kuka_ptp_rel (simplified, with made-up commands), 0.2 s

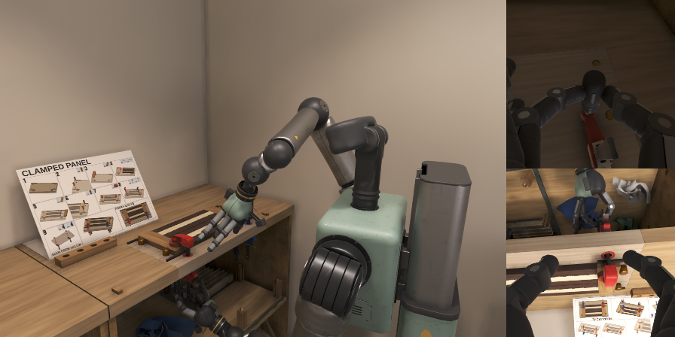R joints 147 5 -102 115 -72 27 119, 433 24 960, 42 -7 -90, 17 98 0, 65, tips 0 -42 145, 23 102 129, 0 40 146, -23 100 131. L joints 12 -6 -47 63 60 35 -73, 621 16 698, 86 5 50, -6 100 0, 14, tips 0 19 144, 23 -78 145, 0 -12 143, -23 -78 145. Torso joints 502. Base. Camera -67 885 1413, 42 -87 -24, -90 -44 1

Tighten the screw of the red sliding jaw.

R: PTP_REL {A1 0.03, A2 0.00, A3 0.04, A4 0.04, A5 -0.01, A6 0.02, A7 0.05}
R: GRIP(65.5)
L: PTP_REL {A1 -0.02, A2 0.03, A3 -0.03, A4 0.07, A5 0.01, A6 -0.01, A7 -0.02}
L: SET_thumb({thumb_x 0.0, thumb_y 1.0, thumb_z 0.1})
